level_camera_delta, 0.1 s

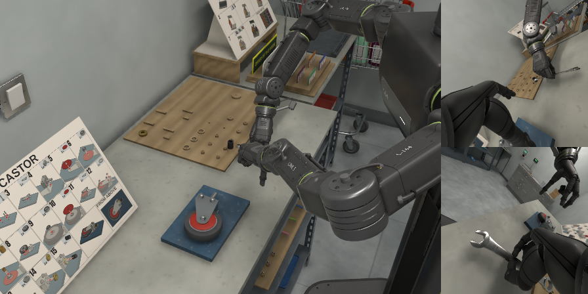R 136 898 1140, 0 100 0, -25 0 -97, 3, tips 14 27 92, 16 46 91, 5 38 53, -8 36 47, -19 35 43. L 85 793 944, -15 95 26, 46 30 -84, 81, tips 13 10 103, 20 -86 105, 5 -90 106, -8 -34 55, -18 -33 50. Base. Camera 938, 0 61 79, 100 0 0

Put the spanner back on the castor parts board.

R489480524500517500497t501510495i501494497m500500500r500500501l500500500 L500500500500500500499t500500500i500497499m500500500r500500500l500500499 B500500500
